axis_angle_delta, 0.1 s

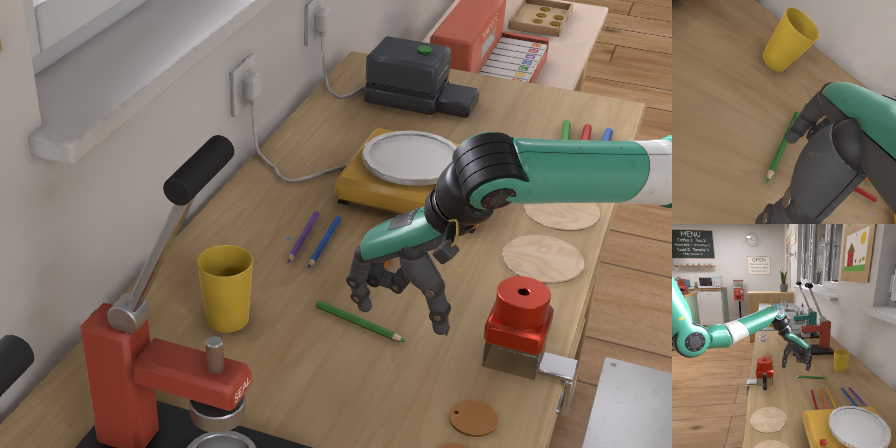R 384 -482 59, -8 11 -99, -17 -98 -10, 64, tips 22 -2 153, 22 111 155, 9 54 93. Camera 1404 -194 887, -78 -29 -55, -36 93 2

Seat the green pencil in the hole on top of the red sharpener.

position: -0.4 -0.9 0.1; rotation: -0.05 -0.09 0.99 6.1; gripper: 4.8; thumb: 0.0 1.2 0.0; index: 0.0 -1.2 -0.9; middle: 0.0 0.0 0.0
